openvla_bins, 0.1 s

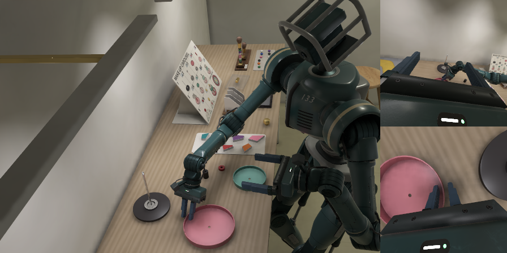R -10 336 1507, -12 97 23, -84 -22 49, 22. L 176 125 1119, -89 -10 44, 41 -58 71, 110. Base. Camera 1171, -12 -80 -59

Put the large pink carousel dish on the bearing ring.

128 128 128 128 129 128 51 128 128 128 128 128 128 255 128 128 128
